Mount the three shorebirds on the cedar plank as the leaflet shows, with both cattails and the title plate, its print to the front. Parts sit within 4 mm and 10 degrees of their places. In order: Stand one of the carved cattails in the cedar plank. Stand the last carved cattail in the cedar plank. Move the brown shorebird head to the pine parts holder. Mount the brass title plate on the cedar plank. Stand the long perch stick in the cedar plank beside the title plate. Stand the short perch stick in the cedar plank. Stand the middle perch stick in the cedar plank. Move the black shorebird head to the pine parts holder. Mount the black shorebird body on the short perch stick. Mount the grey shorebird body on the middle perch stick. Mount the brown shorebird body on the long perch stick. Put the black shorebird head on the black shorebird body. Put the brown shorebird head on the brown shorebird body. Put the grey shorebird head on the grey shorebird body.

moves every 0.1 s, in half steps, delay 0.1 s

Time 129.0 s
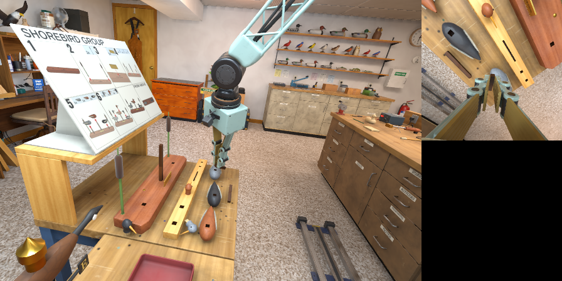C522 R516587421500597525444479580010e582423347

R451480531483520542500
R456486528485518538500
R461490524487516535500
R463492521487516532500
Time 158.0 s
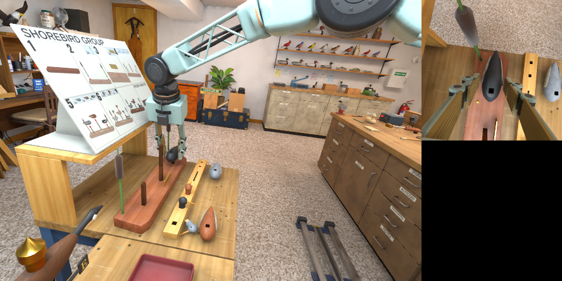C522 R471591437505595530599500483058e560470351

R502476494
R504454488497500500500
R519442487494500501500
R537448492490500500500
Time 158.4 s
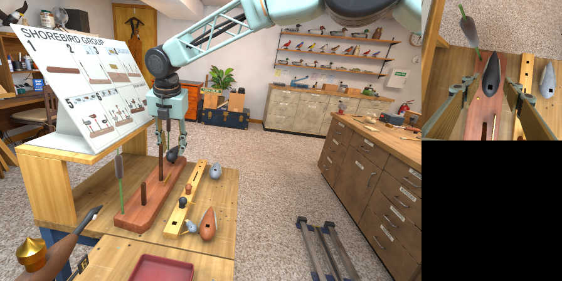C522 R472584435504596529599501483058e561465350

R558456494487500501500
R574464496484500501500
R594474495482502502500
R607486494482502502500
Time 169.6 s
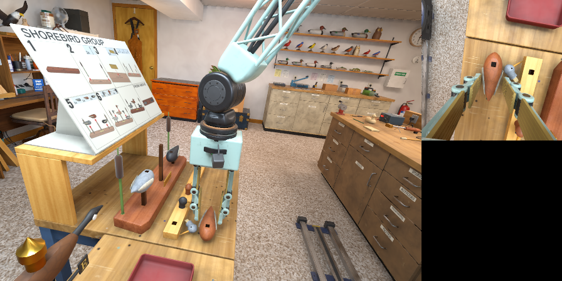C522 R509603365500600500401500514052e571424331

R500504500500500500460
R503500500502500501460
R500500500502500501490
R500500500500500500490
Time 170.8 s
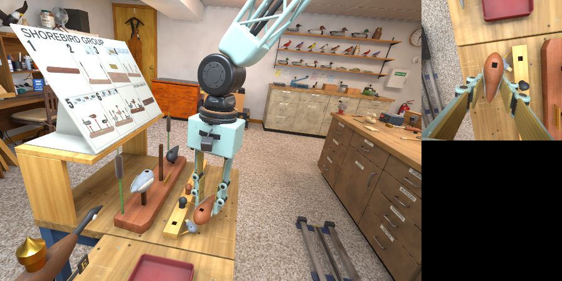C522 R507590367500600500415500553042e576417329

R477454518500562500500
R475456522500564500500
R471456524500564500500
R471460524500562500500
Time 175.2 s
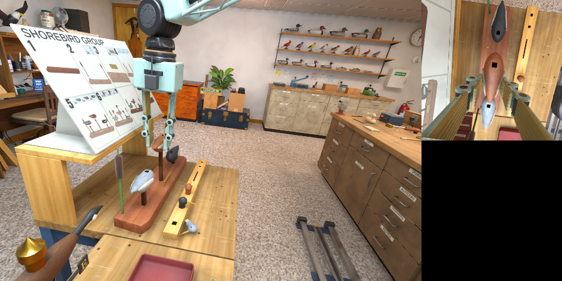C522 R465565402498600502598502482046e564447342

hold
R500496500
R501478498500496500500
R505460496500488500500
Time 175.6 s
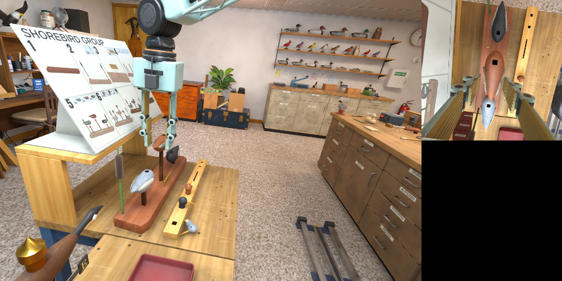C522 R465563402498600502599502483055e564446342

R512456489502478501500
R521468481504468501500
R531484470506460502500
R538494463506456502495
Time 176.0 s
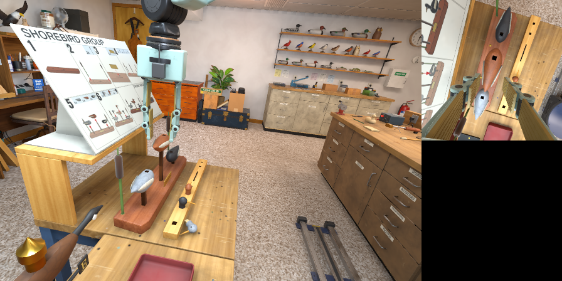C522 R469556399496600504600504502055e568437339

R544508458506450502500
R548522453506444502490
R551532452506440502500
R549540454506440502495
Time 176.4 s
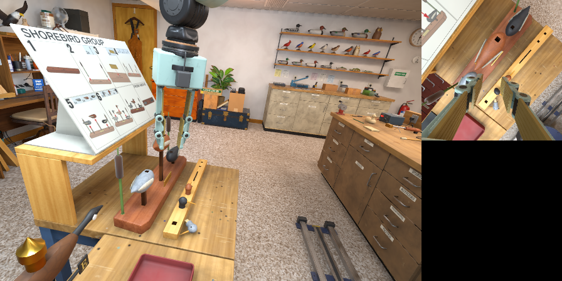C522 R478559389491599507591505542044e575420332

R546548456506438502500
R539554462506438502497
R533562467505440503500
R527564472505442503500
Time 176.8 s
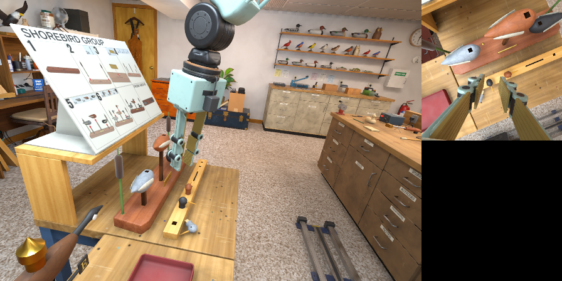C522 R489573379484598507556503583036e580412329

R519560479504448501500
R511554488504454501500
R505546493503464502500
R501532498502474501500
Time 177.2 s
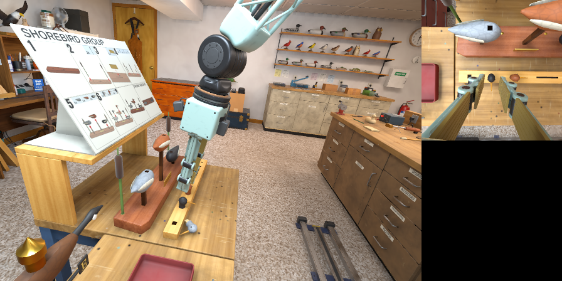C522 R492584376481598505527500596036e578414331

R501516498500486500500
hold
hold
hold
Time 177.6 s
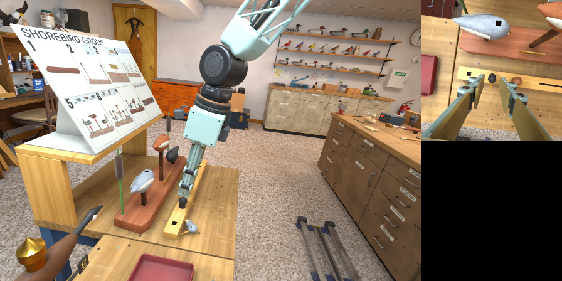C522 R492587376480598504518500598036e577417332

hold
R497518500
R493534503500498500500
R492542504
R493534503499498502500
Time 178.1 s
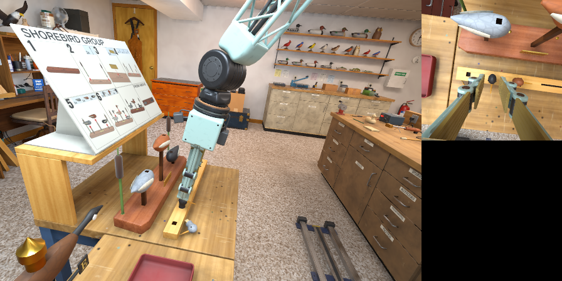C522 R491591376480598503518500598036e576420333

R494530501
R494530501502500501464
R496516499502500501500
hold
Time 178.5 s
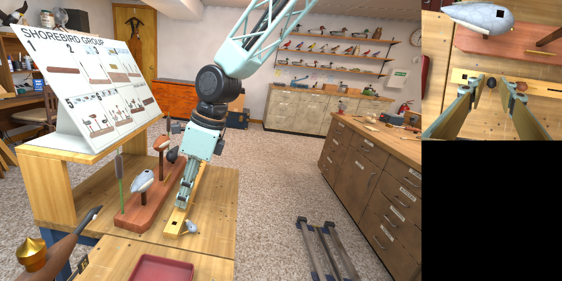C522 R490598376480598503517501599036e573425335

hold
hold
hold
R502498501
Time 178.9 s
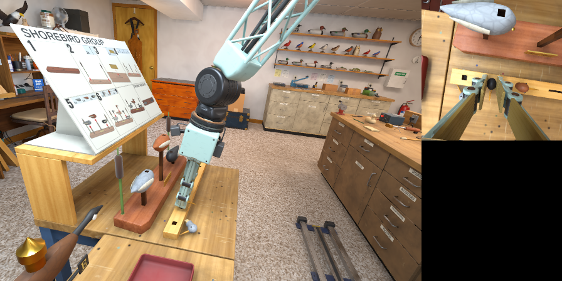C522 R489599376479598503517500599021e572425335

R502480501
R503462500500502500500
R513458502500510500500
R523468509498518499500
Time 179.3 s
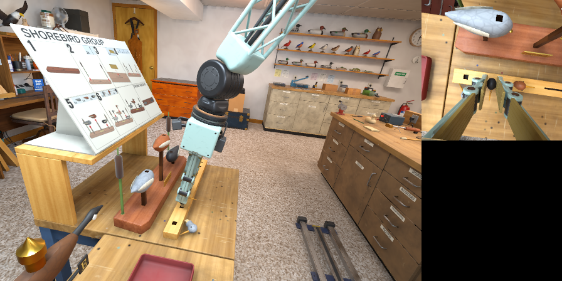C522 R490593376479598504518500598021e574422334

R528474520498524499500
R524472532500530497500
R517466546500536497500
R506464561501544498500
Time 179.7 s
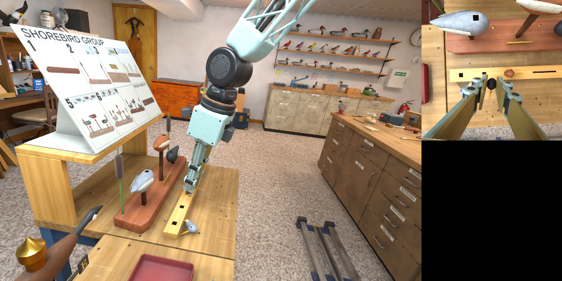C522 R496587382480598507538501592021e579416334

R496460578501552498500
R487458588501558498500
R476460593503560500500
R470464594504562501500
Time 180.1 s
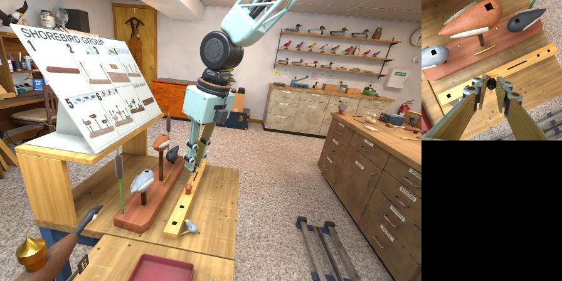C522 R493576401486598514575501566021e581418340

R462470596506562499500
R457476592506560499500
R453486584504558501500
R450492578506554502500
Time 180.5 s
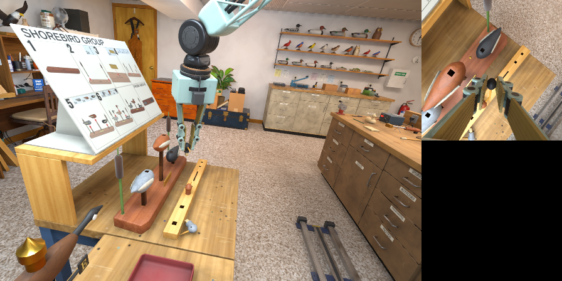C522 R485570421496598518597500524021e575433347

R447502565506548502500
R446514552506544502500
R452522537506536502500
R459524523504526501500
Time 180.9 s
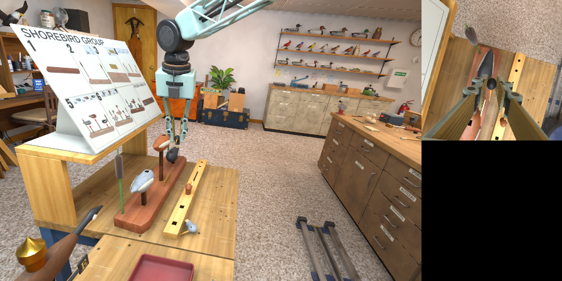C522 R474572433503598519599499490021e566458352

R471516509503516502500
hold
hold
hold
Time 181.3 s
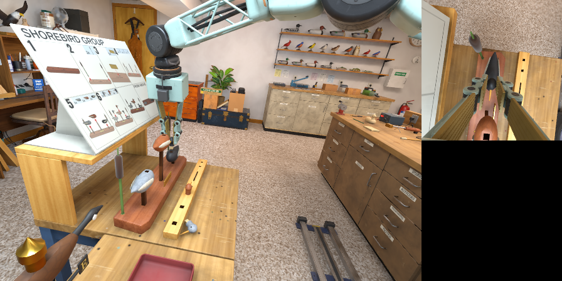C522 R471574434504598520599500483021e563465353

R500502500500500500500
hold
hold
R500504497499500502500
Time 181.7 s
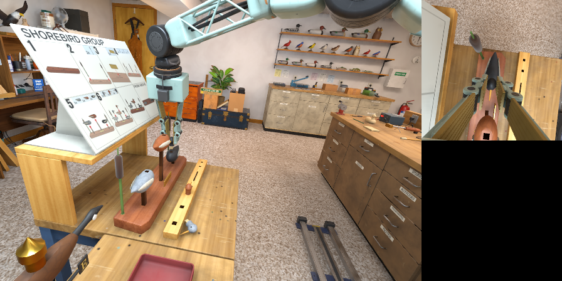C522 R471574434504598520598500483021e563465353

R500510490
R500512490499502502500
R499510494
R500510500499500502500
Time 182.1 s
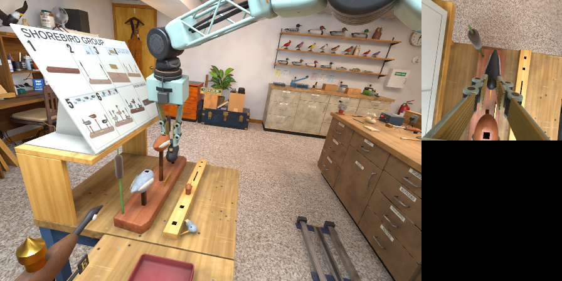C522 R471576433503598520598501482021e563464352

R499510502
R500506500
R500504500
hold
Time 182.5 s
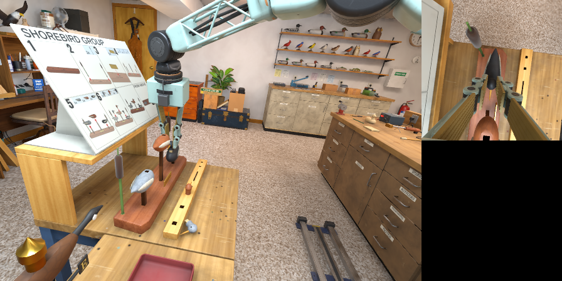C522 R471578433502598519598501482021e563464353

hold
R502502504497500500500
R501504508496500499500
R502508511494500501500
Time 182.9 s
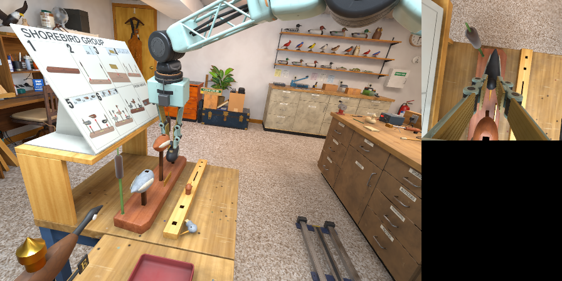C522 R471578434502598518598501482021e563466354

R502508511494500501500
R501506506
R498506499503500500500
R499504494
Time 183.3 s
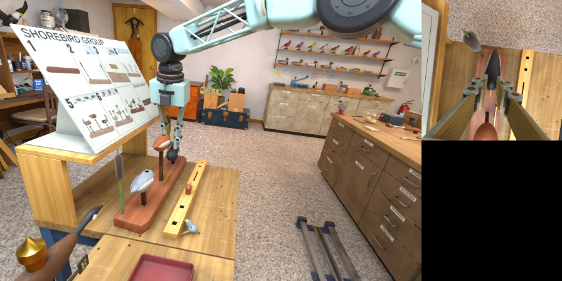C522 R471579435502599515598501482021e564470356

R499502492506500499500
R499502492
R500502493503500500500
hold
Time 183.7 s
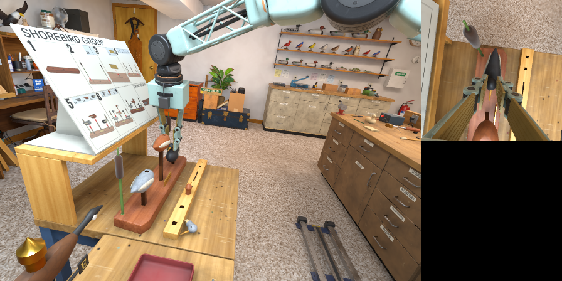C522 R471580434502598519598501482021e563466353

R498500499500500500514
hold
hold
hold
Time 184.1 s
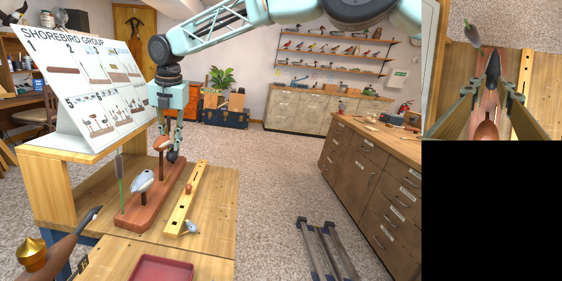C522 R471580433502598519598501482034e563467353

R501498498
R503478495
R507456490503500500500
R520446485
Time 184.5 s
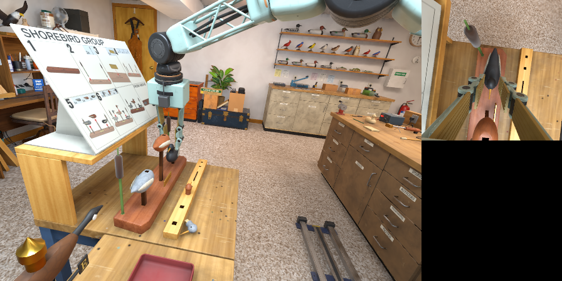C522 R471575432502598520598501482035e564461352

R535456478504500498500
R550464467505500496500
R557468450505500496500
R562482433507500497500
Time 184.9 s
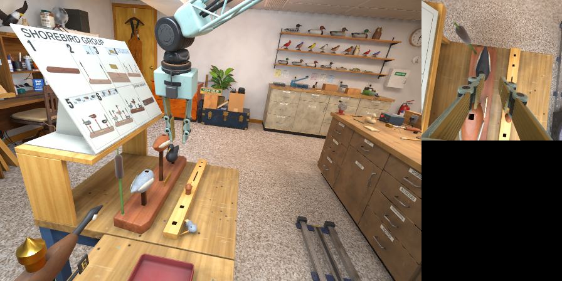C522 R480568427503597523598501482035e568446348

R560502418507502497500
R554522409506502495500
R546536407507502493500
R536550408506502492500
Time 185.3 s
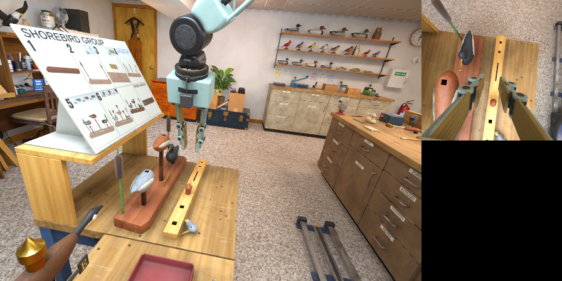C522 R492570409503595530598502482035e574424336

R522558413505500493500
R506560429503500495500
R490554444503502495500
R474544467503502495500
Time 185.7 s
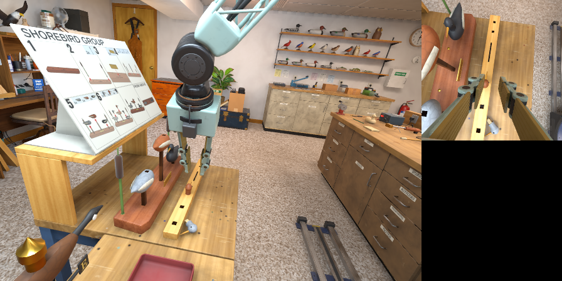C522 R496582391505593535598501482035e570421325

R464534485
R475518497501500498500
hold
R498500499
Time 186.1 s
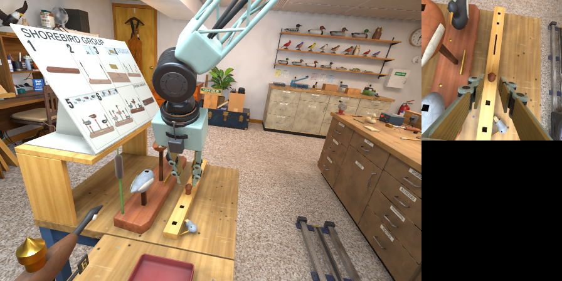C522 R490588388508593537598499481035e563429322

hold
hold
hold
R500516507499502502500
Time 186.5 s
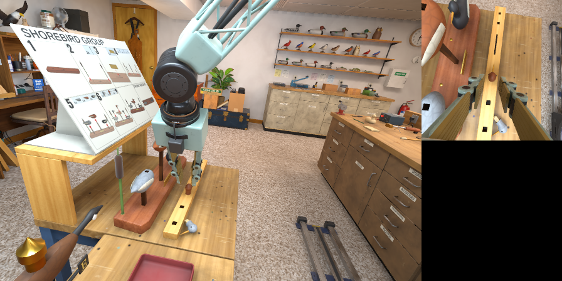C522 R490588388507593537598500482035e563429322

R502532514
R503540517500502500500
R505534513
R504530512
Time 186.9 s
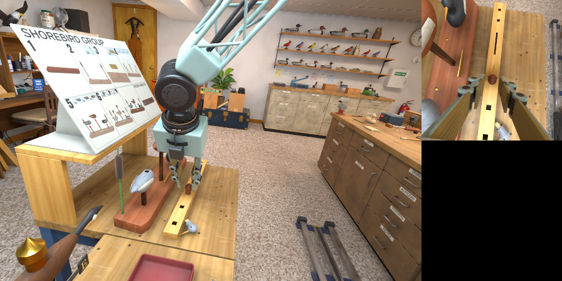C522 R491594391508593536598500480035e562433324

R504528512
R501516506
hold
hold
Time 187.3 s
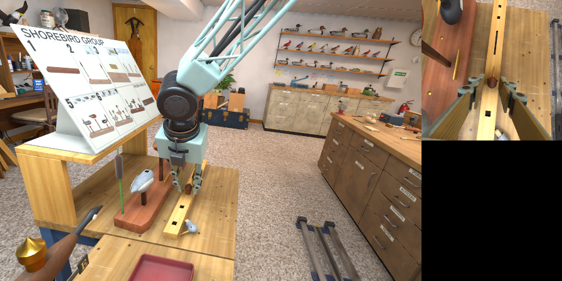C522 R491599392508593537598500480035e561437326

R500500500499500502465
hold
hold
hold
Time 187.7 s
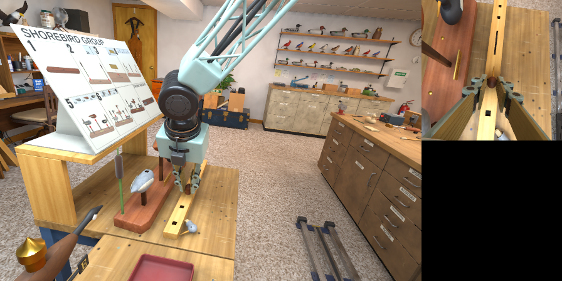C522 R491599393507593536598500480022e561437327

R500496500
R500478500
R499456502
R494432505
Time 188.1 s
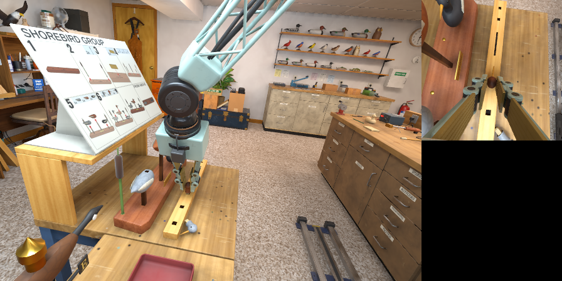C522 R491596393507593536598501480021e562435326

R488420511501500498500
R475406519
R463402528
R459402534500498500500
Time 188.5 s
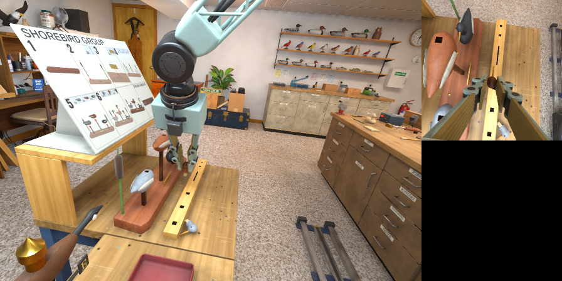C522 R487577396507593537598501481021e566427325

R455404537
R451406539
R450414540503498500500
R452430540
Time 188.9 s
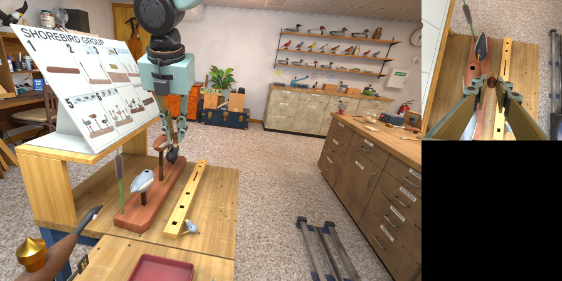C522 R476553404507593536598500482021e567427327

R456446538
R463476532
R470500525
R481510516
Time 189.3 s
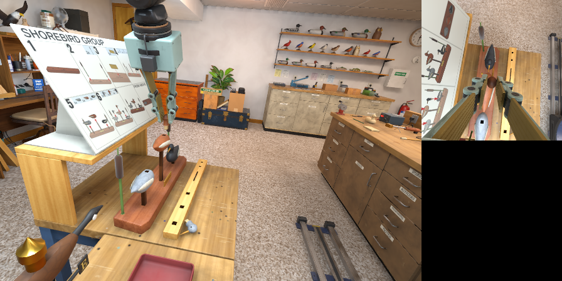C522 R468546411507593536598500482021e564433329

hold
R499500502502498501500
hold
hold
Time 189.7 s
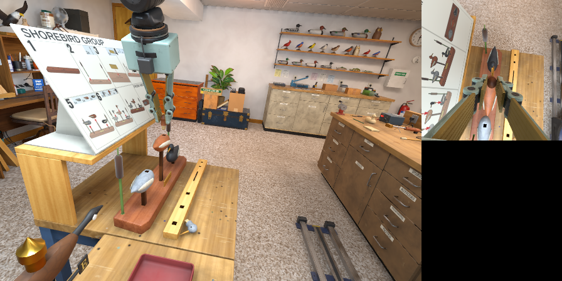C522 R467546412506593537599500483021e563436330

hold
R500514503
R501528508497498500500
R500528507
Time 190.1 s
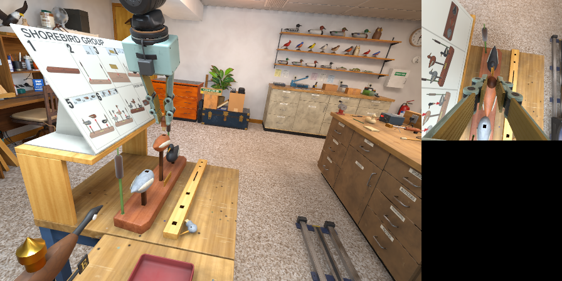C522 R467549412507593537599500483021e563436330

R500518503
R500510497
R500512500
hold
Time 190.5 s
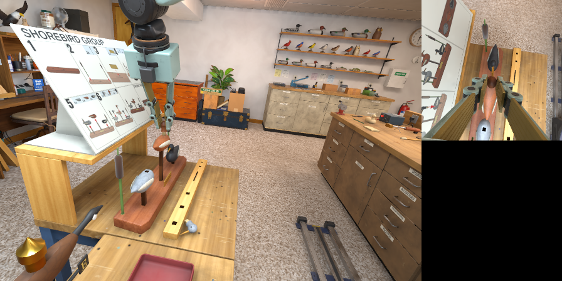C522 R467553413506593536599500484021e562438331

R500502500
hold
hold
R499502494501500498500
R498504489504500498500
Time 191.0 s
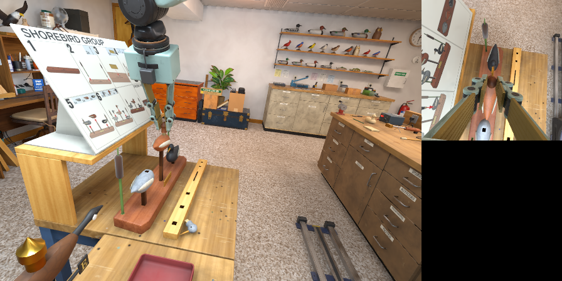C522 R467553413506593536599500484021e562439332

R498504486506500499500
R498504486506500499500
R496502488506502499500
R498504489506502499500
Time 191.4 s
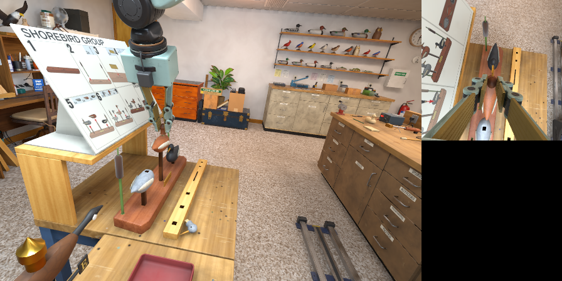C522 R467554410507592539599500484021e561438328

R499502494
R500502503500500500500
R501504508496500499500
R501502508494500501500
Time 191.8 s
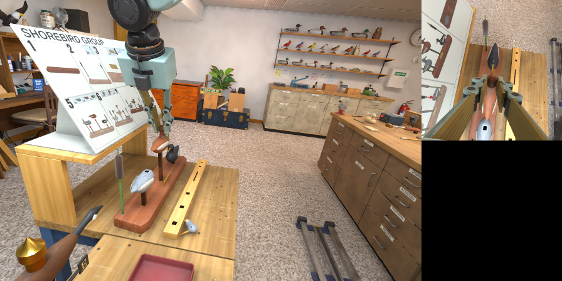C522 R466555409508591541599499483021e561439328

R500502507
R501502508499500502500
R501504508499500502500
R503502507497500500500
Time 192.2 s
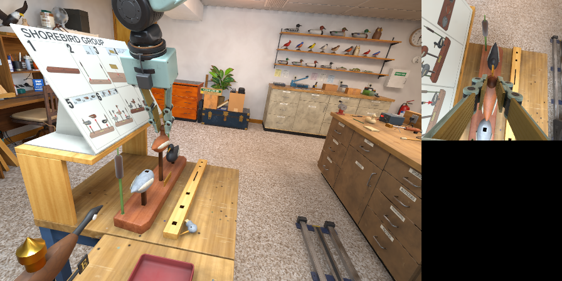C522 R467555411507592539599500483021e561439330

hold
R500502503500500500514
R500500500500500500500
R500500500
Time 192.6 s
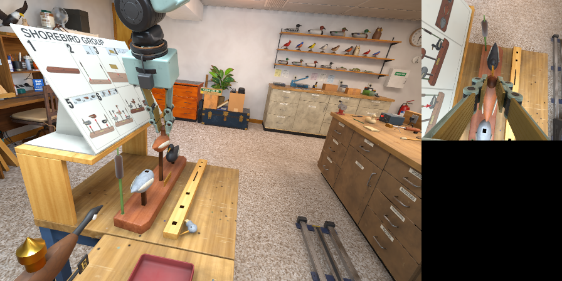C522 R467556412507592538599500483021e561439330

hold
hold
hold
R501496498
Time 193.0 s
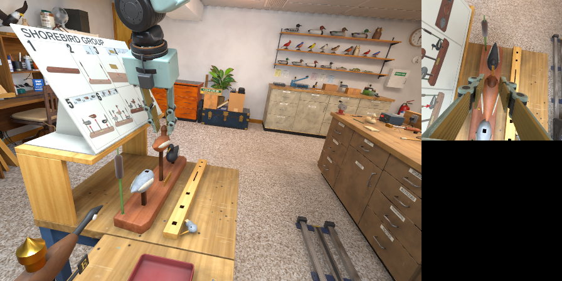C522 R467556412507593537599500483035e561440330

R500478490500502500500
R502460480499504502500
R510462468498512503500
R522476462495520504500
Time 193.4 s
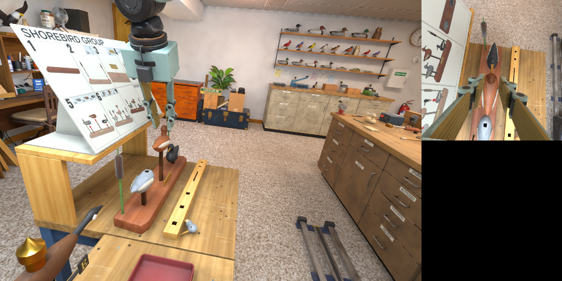C522 R468549408507593537598501478035e563434328

R528496454492524504500
R534510448491526506503
R544524438490532508500
R553538425487540508506
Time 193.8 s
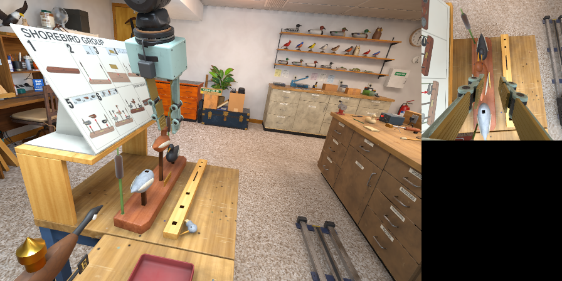C522 R474550398508595531592505462038e566428325

R558548418486544510500
R558556418483546510504
R558564421483546510500
R555570426483546510504
